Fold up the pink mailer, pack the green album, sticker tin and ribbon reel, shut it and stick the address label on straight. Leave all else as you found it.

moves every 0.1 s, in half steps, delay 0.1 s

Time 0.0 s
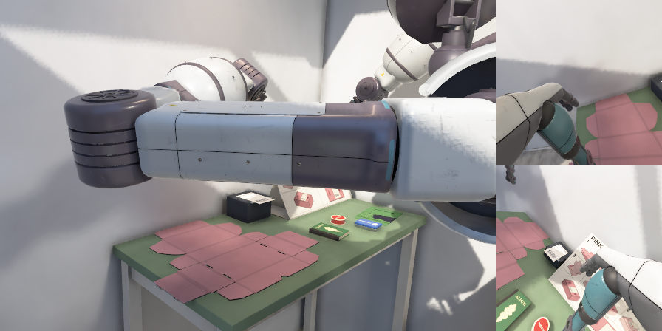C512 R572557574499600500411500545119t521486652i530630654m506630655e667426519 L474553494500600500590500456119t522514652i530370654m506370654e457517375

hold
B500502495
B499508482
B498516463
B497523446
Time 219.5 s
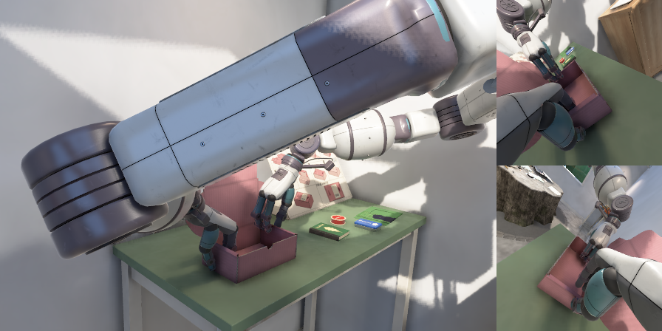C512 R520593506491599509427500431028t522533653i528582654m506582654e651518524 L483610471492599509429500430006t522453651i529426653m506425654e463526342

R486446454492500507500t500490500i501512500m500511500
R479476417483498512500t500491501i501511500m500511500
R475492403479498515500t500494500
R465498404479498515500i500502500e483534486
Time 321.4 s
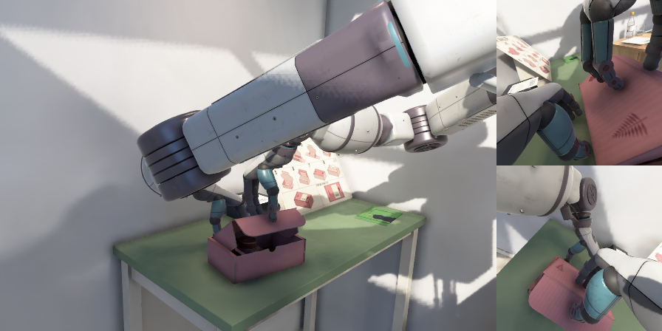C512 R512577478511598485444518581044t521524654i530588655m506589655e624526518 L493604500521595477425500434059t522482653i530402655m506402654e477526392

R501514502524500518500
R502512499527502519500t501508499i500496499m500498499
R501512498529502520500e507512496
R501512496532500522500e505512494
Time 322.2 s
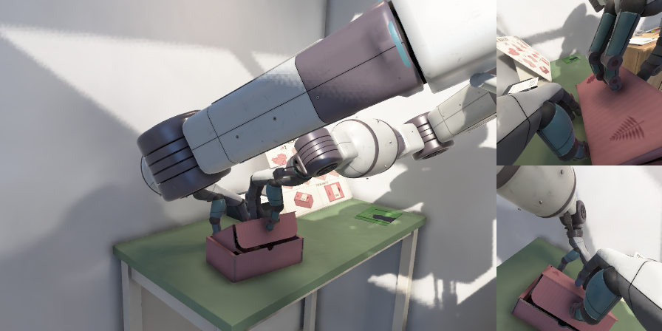C512 R511580479486597521445475580038t521525653i530582654m506585654e627531516 L492604500521595477425500434060t520482653i530402655m506402654e477526392

R503520495527500519500
R506530492527500521500 Lt504499500
R509536487529500520500t501504500e498530480 Lt504499500
R509534487524500518500e495524483
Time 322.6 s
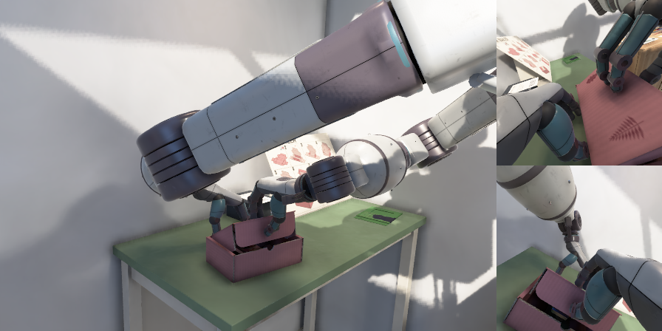C512 R512583479474589537449454573036t521526653i530582654m506585654e627536513 L492604500521595477425500434060t520483653i530402655m506402654e477526392

R505520490505500503500 Lt505499500
R503506497484500488500t501504500i500498500m500498500 Li500500499
R500496500471500480500i500497500
R501500498466500477500t501506499i500496500e503482511 Lt505499500
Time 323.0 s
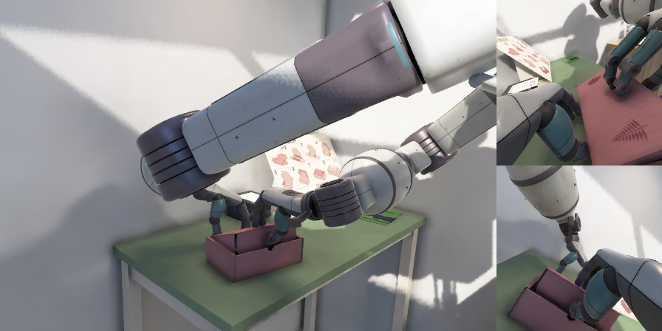C512 R513587477471586541451449571037t521526653i530583654m506585654e627539511 L492604500520595477425500434060t521482653i530402655m506402654e477526392

R503502497465500475500t500506499
R503506497468500476500
R503510497468500476500 Li500500501
R503514495468500476500t500505499i500496499m500497500e498490507 Lt501499501
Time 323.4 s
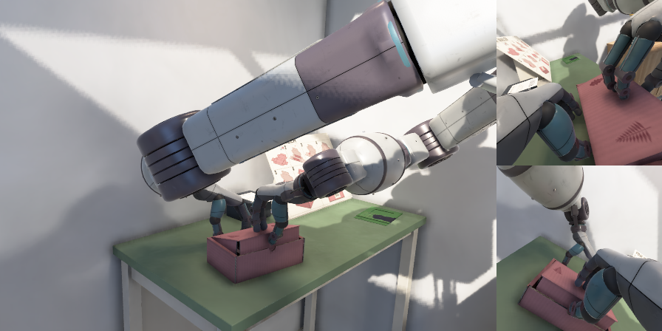C512 R514588475486597520445475580034t521529653i530582655m506585654e628536513 L493604500521595477425500434060t524482653i530402654m506402654e477526392

R501514498466500477500t501505499i500495499m500497500e496488507 Lt500499500
R500516500468500478500i500500499m500501500e495490506 Lt499499500
R499516502476500482500t500498501i500507501m500504501 Lt498500500
R499506502486500490500i500508501 L499498502t498501500
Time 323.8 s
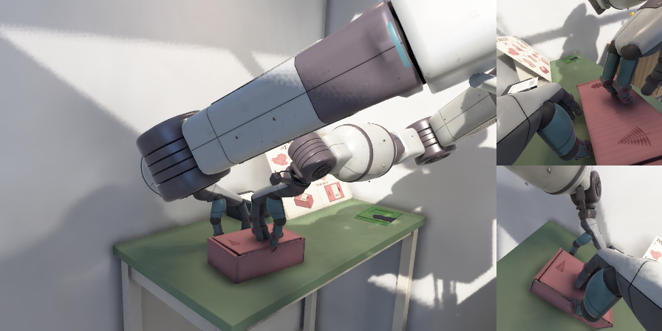C512 R515591474501600498443503582026t522534652i530579654m506582654e628534515 L493604500521595477425500434059t524481653i530402655m506402654e477526392

R500478506495500497500i500508501 L490484509t498501500
R501456516501500502500i500507501 L484468515
R503448549512498511500i500502501 L476444511
R508460581522494518500i500498500e555460529 L474432497501500502500e476462491
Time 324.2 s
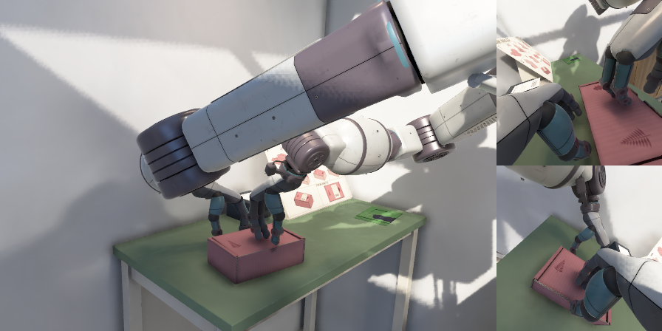C512 R515588475505600492443509582035t521531653i530588655m506585655e628532516 L491601501521595477425500434060t522482653i530402655m506402654e477525394

R514470602528494525500e576460529 L473424479506502505500e461462462
R514470609531494526500e583462525 L477424467513506509500e454464439
R516474606529494527500i500499500e585470518 L484444453519510515500e452478418
R514476607529492527500e584474514 L492464446522512518500
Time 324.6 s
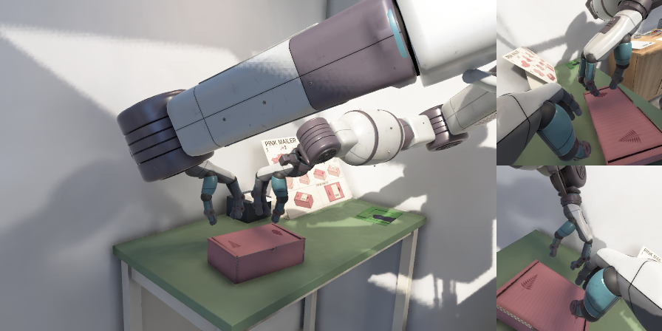C512 R517580494490599510440487579035t521531653i530586655m506586655e641524521 L486586499517597481424500435060t522482653i530402655m506402654e470517387

R514482609531492526500e584478508 L498476444527512519500
R515490612531492526500e580484501 L501482449526512517500
R517502612532494528500e575492494 L500486466516508512500
R519520611532494528500e570502489
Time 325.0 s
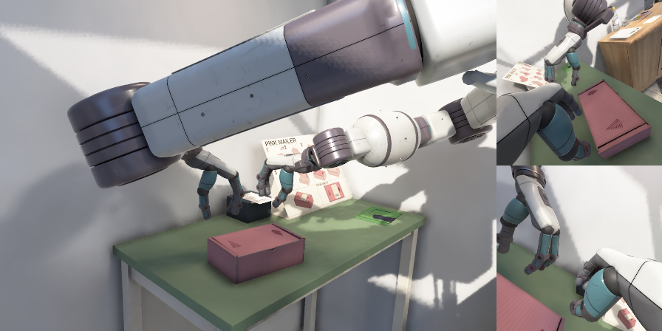C512 R519576517473592529441460570034t521531653i530585655m506586655e657519523 L484580489502600498419500442060t522482653i530402655m506402654e462515368

R521536609530492529500e560512484 L500502500500500500500
R521542611530492529500e550520480
R522546608532492528500e537526478
R521544598528494525500e521530481 L500500500
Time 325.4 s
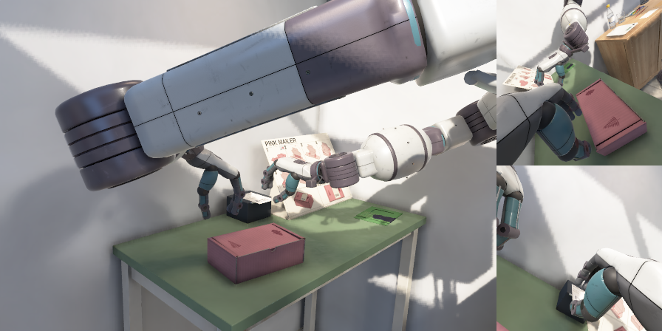C512 R522580540456577545448437557034t521531653i530585655m506586655e669520520 L484580487500600500418500443060t522482653i530402655m506402654e461515365

R515530562518496518500
R507516523
R501502502503500503500
hold
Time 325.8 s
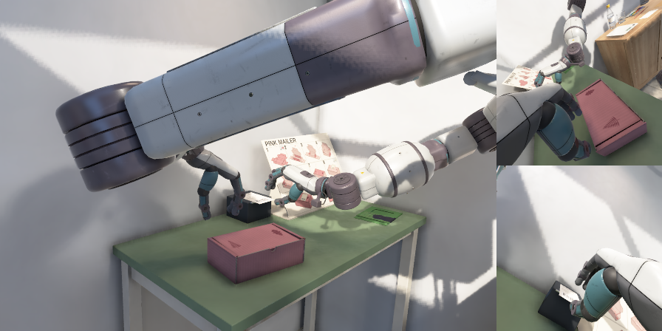C512 R525585554446565553454424546034t521531653i530585655m506586655e672524518 L484580487500600500418500443060t522482653i530402655m506402654e461515365

hold
hold
hold
L500498500
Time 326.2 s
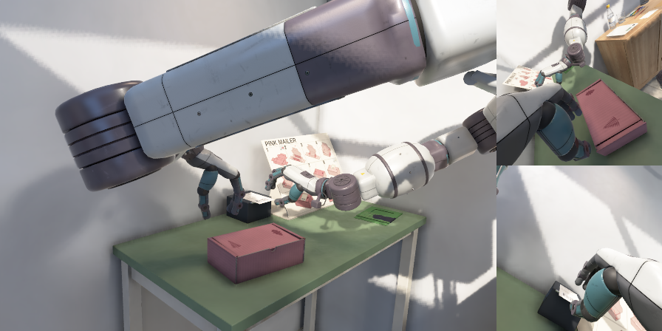C512 R525585554445564554454423545034t521531653i530585655m506586655e672525517 L484580487500600500418500443060t522482653i530402655m506402654e461515365

hold
hold
hold
R485514519500502500500t500501500i500498500m500497500 Lt500498500i500502500m500501500
R471528536500504500500t500504500i500495500m500495500 Lt500495500i500506500m500505500
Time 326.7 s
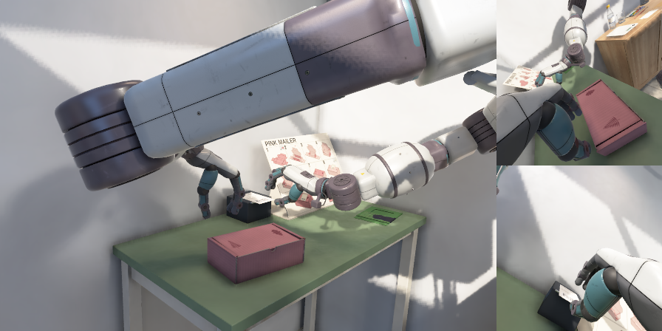C512 R525585554446564554454423545034t522531653i530585655m506586655e672525517 L484580487500600500418500443060t522482653i530402655m506402654e461515365

R464534540500506500500t500508499i500494499m500497499 L500502500t500491500i500509500m500508500
R471530534t499500500i500499500m500498500e458516498 Lt500490500i500510500m500510500
R477522526t500501500i500499500m500499500 Lt500490500i500506500m500510500
R485516519t501507499i500495499m500496499 Lt500497500i500506500m500505500
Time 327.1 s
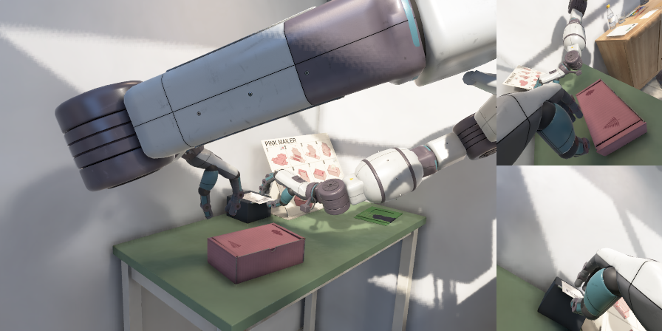C512 R519591561447564555456424547024t521536653i530580654m506582654e664529517 L484580487500600500418500443043t522474653i530411655m506410654e461515365

R494514506499502498500t500499500i500499500m500499500 Lt500497500m500503500
R499506502t500498500i500501500 Li500503499
Lt500491498i500506498m500503499
Rt500499501m500501500 Lt499499500i500499500m500501500
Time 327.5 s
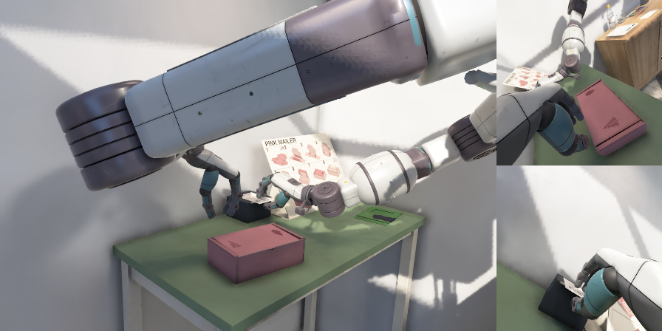C512 R517594564448565556456424547023t522536653i530579654m506580654e661530517 L484580487500600500418500443032t522469653i530417655m506416654e461515365

hold
Lt500503501i500497501
Rt500502500m500498500
Rt500505500i500496500m500495500
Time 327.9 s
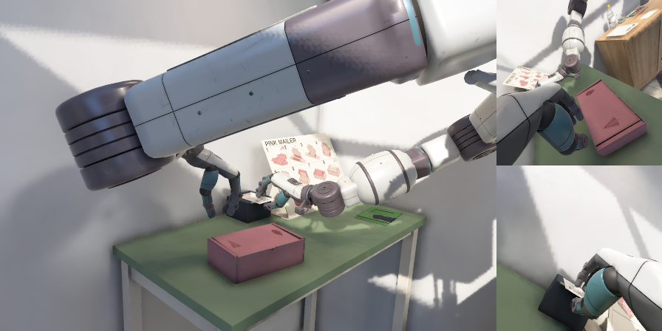C512 R517594564448565556456424547025t521535654i530580654m506581654e661530517 L484580487500600500418500443030t521467653i530417655m506417654e461515365

Rt500506500m500495500
Rt500506500i500496500m500495500
Rt500505500i500496500m500495500
Rt500505500i500496500m500495500
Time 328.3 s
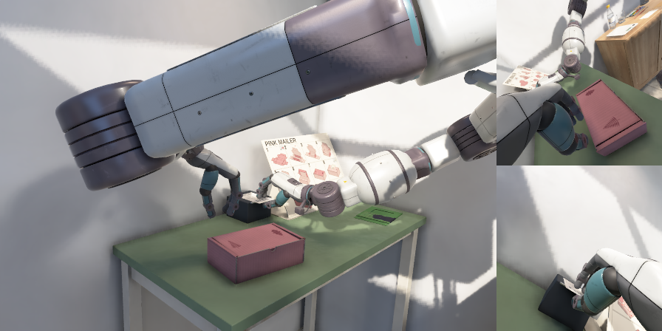C512 R517594564448565556456424547013t522542654i530576654m506574655e661530517 L484580487500600500418500443030t521467653i530417655m506417654e461515365

Rt500505500i500496500m500495500
Rt500505500i500496500m500495500
Rt500501499i500496500m500500499
Ri500495500m500500499
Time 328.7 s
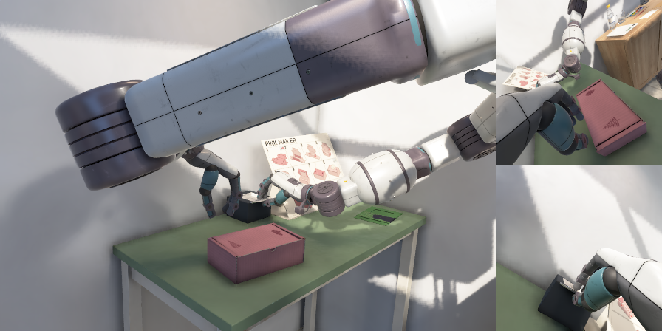C512 R517593563448564556456424547004t522546654i530571655m506571656e661530517 L484580487500600500418500443030t521467653i530417655m506417654e461515365

Rt500503499i500499500m500497499
Rt500508499i500498499m500495499
Rt500509498
Rt501506498i500497498
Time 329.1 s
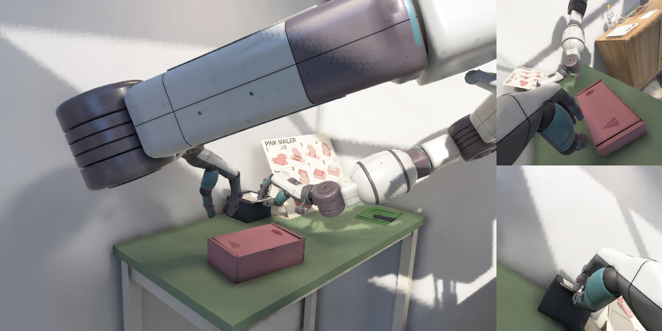C512 R517593563448564556456423547002t521549653i530571655m505571655e661530517 L484580487500600500418500443030t521467653i530417655m506417654e461515365

Ri500495498m501495498
hold
hold
Rt500503500
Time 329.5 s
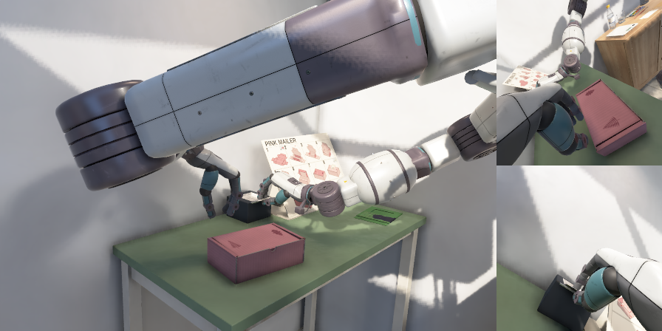C512 R517593564448564556456423547000t522550652i530570654m506571655e661530517 L484580487500600500418500443030t521467653i530417655m506417654e461515365

hold
R500502500
R498500501
hold
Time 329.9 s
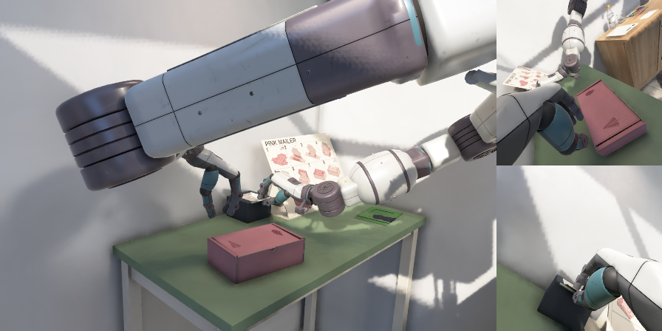C512 R517593563448564556456423547001t522549653i530570654m506570655e661530517 L484580487500600500418500443030t521467653i530417655m506417654e461515365

R500500500
R500500500
R500498500
R503488497
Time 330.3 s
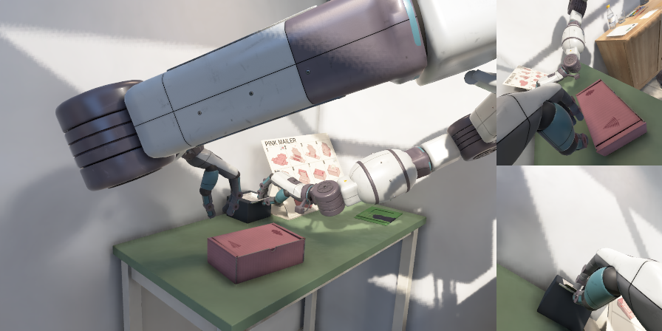C512 R517593564448564556456424547000t521549653i530569654m506570655e661530517 L484580487500600500418500443030t521467653i530417655m506417654e461515365

R506478492
R512464484
R515452481t501504498
R519442473e531468512
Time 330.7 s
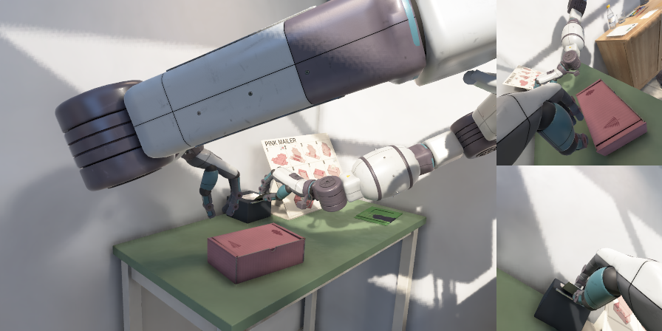C512 R519588561448565556456424547000t522550653i530568654m506567654e664528517 L484580487500600500418500443030t521467653i530417655m506417654e461515365

R521438464t501504499e533466511
R517442447e527476506
R511450428500502500500e517490501
R503464407501504502500e501508496
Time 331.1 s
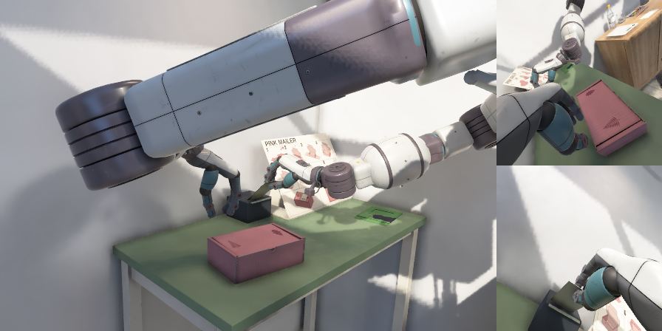C512 R522576553448565556456424547000t522550653i530568654m506567654e670522519 L484580487500600500418500443030t521467653i530417655m506417654e461515365

R496472399502506501500e486522494
R490480392502506501500e476530491
R488482393502506499500e467536487
R486482391502506501500e460542485
